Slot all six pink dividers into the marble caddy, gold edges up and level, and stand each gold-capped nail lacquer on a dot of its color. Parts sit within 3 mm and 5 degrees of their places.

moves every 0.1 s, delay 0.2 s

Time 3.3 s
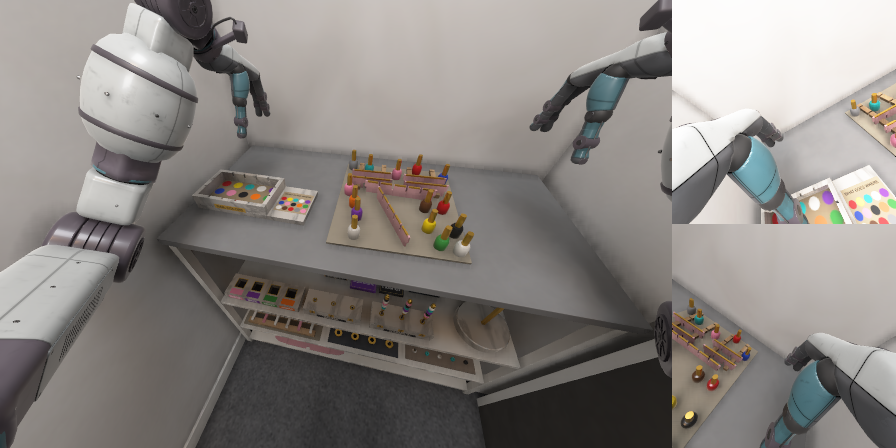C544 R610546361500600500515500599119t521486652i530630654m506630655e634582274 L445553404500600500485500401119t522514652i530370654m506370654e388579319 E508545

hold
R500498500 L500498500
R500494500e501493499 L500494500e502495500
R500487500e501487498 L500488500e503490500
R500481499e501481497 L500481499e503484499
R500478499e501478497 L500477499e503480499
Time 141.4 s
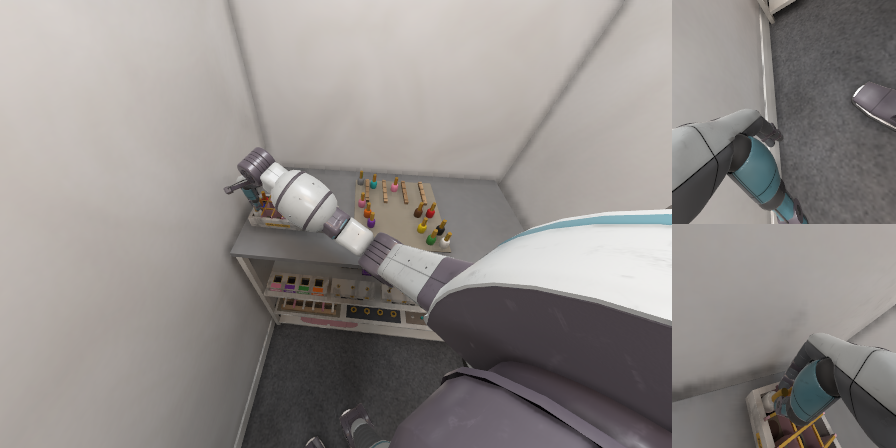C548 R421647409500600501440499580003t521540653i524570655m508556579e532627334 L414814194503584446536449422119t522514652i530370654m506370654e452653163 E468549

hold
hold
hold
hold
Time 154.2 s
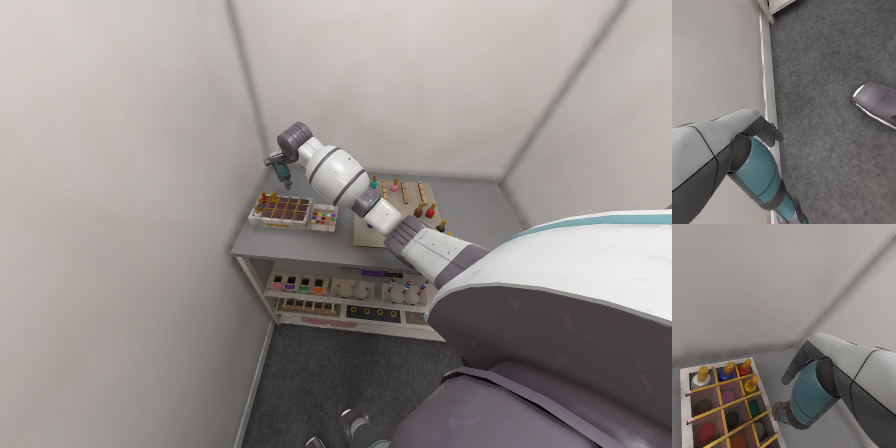C548 R453635431499600502446498584018t521532653i522586655m509554592e556619343 L413814194503584447536449422119t522514652i530370654m506370654e452653163 E468549

R552498511499506499500
R553499511499506499500
R553499512500506500500
R553500512500506500500
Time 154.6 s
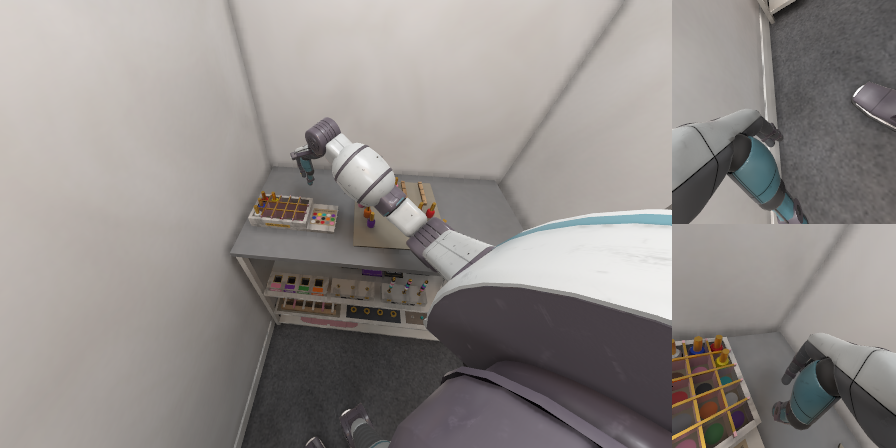C548 R476634436499600501454498589018t521532653i522586655m509554593e571619340 L414814194503584447536449422119t522514652i530370654m506370654e452653163 E468549

R553500512499506499500
R552501512499506499500
R552502511500506500500
R553502511500506500500
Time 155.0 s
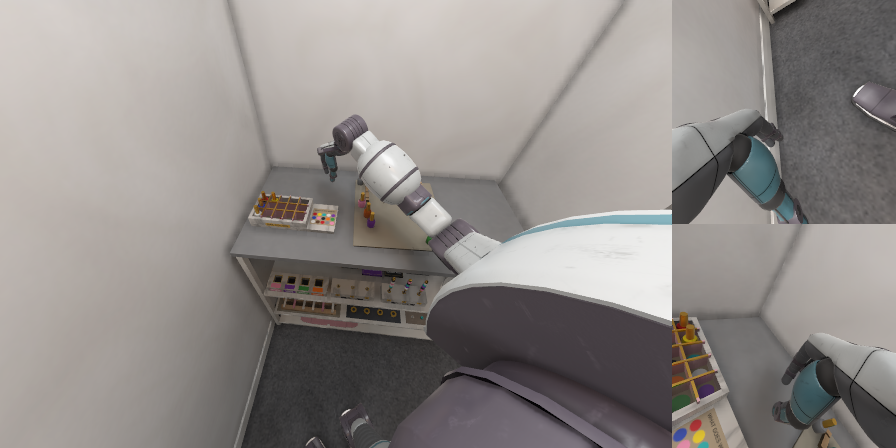C548 R498634441499600501462499592018t521532653i522586655m509554593e584617337 L413814194503584447536449422119t522514652i530370654m506370654e452653164 E468549

R553502511500506499500
R552502511500506499500
R552503511500506500500
R552504512499506500500
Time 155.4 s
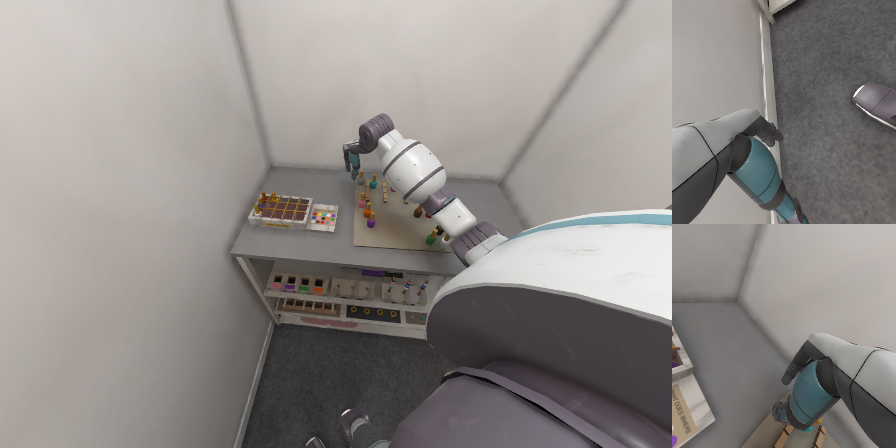C548 R520635445499600501470499595018t521532653i522586655m509554593e597614333 L413814194503584447536449422119t522514652i530370654m506370654e452653164 E468549

R552506512499506500500e525489492
R552506511500506499500
R552507511500506499500
R550510510500506499500
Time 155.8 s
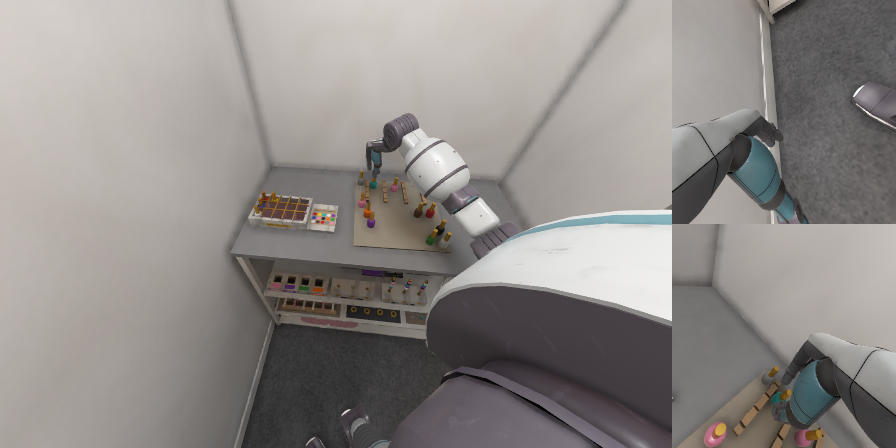C548 R543637450499600500478500598018t521532653i522586655m509554593e607610329 L413814194503584447536449422119t522514652i530370654m506370654e452653164 E468549

R546512510500506500500
R534513508500504500500
R523514505500503499500
R511508503
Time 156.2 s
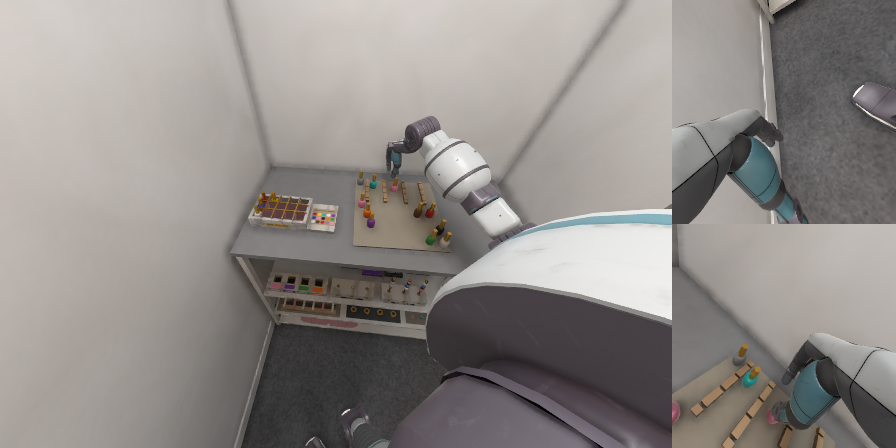C548 R563641454499600499487500599018t521532653i522586655m509554593e613609326 L413814195503584447536449422119t522514652i530370654m506370654e452653164 E468549

hold
hold
R500500499
R500502499t500502500i500498500
